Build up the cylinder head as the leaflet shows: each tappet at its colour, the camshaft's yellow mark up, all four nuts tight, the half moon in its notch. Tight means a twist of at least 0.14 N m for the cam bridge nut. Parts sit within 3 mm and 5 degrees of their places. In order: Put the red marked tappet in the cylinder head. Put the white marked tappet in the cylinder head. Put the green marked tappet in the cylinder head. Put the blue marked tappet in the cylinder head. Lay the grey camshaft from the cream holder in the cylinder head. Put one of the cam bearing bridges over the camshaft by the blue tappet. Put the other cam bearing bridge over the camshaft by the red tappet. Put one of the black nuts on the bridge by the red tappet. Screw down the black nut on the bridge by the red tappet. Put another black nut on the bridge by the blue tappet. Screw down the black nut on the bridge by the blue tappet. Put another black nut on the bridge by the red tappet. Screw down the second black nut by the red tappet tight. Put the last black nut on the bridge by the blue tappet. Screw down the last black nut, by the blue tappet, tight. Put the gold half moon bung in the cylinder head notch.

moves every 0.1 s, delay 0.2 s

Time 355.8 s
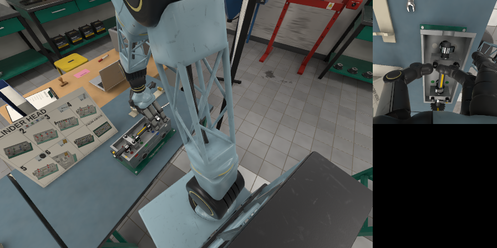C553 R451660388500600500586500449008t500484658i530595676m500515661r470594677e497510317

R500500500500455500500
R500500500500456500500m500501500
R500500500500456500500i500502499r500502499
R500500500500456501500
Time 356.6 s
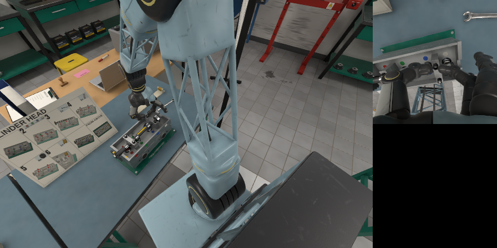C553 R451660388501600500567500575013t500481658i530605671m500517661r470605671e501510321

R501500500500456500500i500511492r500512490
R500500499500455500500r500509492
R500500499500455500500i500505497r500506495e508500506
R500500500499456500500i500504497
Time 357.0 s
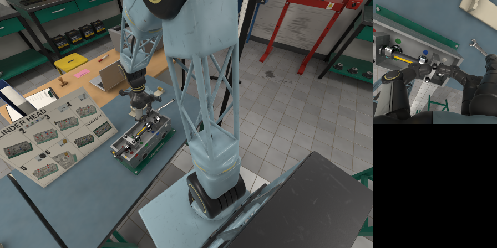C553 R451660388501600500516500599012t500481658i530619661m500516660r470620661e503510322

R501500501499457500500i500503498
R500500500500456500500
R500499500500456501500
R501499500500456501500
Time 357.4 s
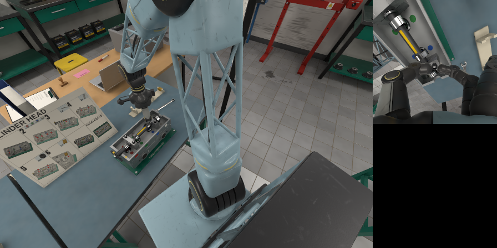C553 R451660388501600500446501584012t500481658i530624658m500516660r470625657e506510324

R501500500500455500500
R500501500500454500500
R500500500500454500500
R500500501500454500500
